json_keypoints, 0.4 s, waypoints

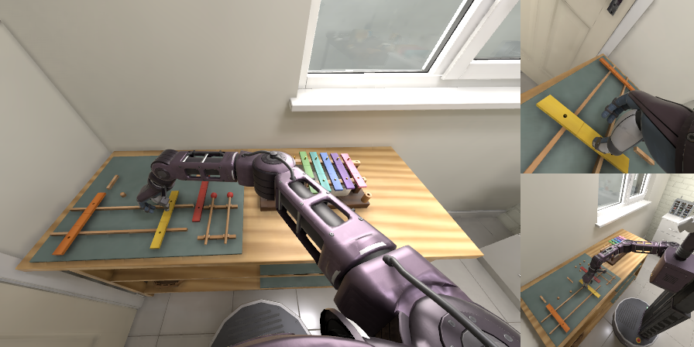R 485 230 74, 0 -1 -100, 19 98 -1, 33, tips 13 17 104, 20 62 105, 5 62 105, -8 33 55, -18 33 50. Base. Head -13 47. Camera 129 -18 554, 66 -15 -73, -22 -97 0
{"arm": {"points": [485.5, 230.6, 193.7, 480.0, 204.2, 73.8, 489.9, 255.7, 73.5], "thumb": [12.7, 16.7, 104.5], "index": [19.7, 62.0, 105.3], "middle": [5.1, 61.7, 105.1], "ring": [-8.4, 33.4, 55.0], "little": [-18.0, 32.6, 49.8]}, "base": [0.0, 0.0, 0.000], "head": [-0.226, 0.824]}

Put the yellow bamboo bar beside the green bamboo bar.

{"arm": {"points": [484.5, 225.1, 152.5, 479.2, 199.7, 32.3, 489.3, 251.7, 32.6], "thumb": [12.6, 16.4, 104.4], "index": [20.3, 62.2, 105.3], "middle": [5.6, 61.7, 105.0], "ring": [-8.4, 33.4, 54.6], "little": [-17.5, 32.6, 49.1]}, "head": [-0.225, 0.824]}
